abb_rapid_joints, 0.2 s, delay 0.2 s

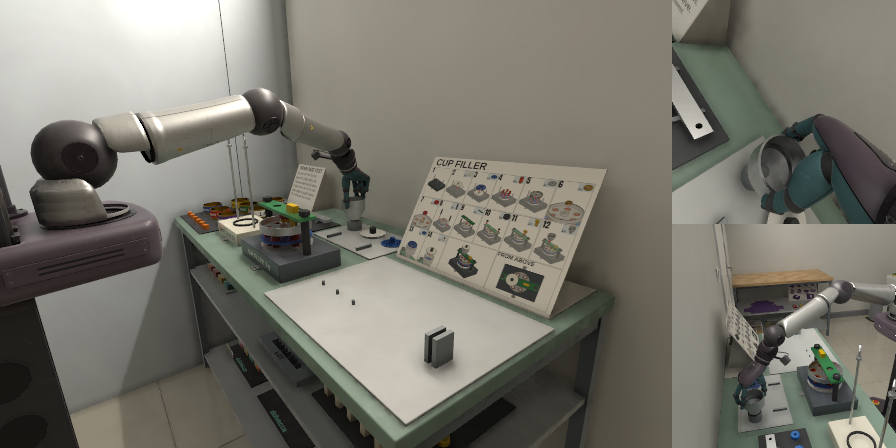R joints 3 80 39 33 -41 37 2, 834 134 103, 0 0 -100, 96 29 0, 76, tips 15 3 125, 24 96 127, 6 90 125, -10 41 57, -22 41 51. Torso joints 687. Base. Camera -37 -737 382, 64 71 -28, 73 -68 -5
MoveAbsJ [2.9,79.9,39.2,32.5,-41.0,37.4,1.6], vmax, fine, tool0;
g_MoveTo 75.5;
Set_thumb [14.8,2.6,124.8];
Set_index [23.7,95.9,127.2];
Set_middle [5.7,90.3,125.2];
Set_ring [-10.1,41.4,56.8];
Set_little [-21.8,41.3,51.1];
Set_torso [687.0];
Set_base [0.0,0.0,0.0];

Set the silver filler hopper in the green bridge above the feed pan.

MoveAbsJ [6.7,67.2,37.3,48.8,-40.9,35.7,8.3], vmax, fine, tool0;
g_MoveTo 60.5;
Set_thumb [15.1,20.8,124.1];
Set_index [23.5,92.1,127.5];
Set_middle [5.8,76.7,123.5];
Set_ring [-10.1,42.2,56.0];
Set_little [-21.2,40.8,51.3];
Set_base [0.0,-0.1,0.0];
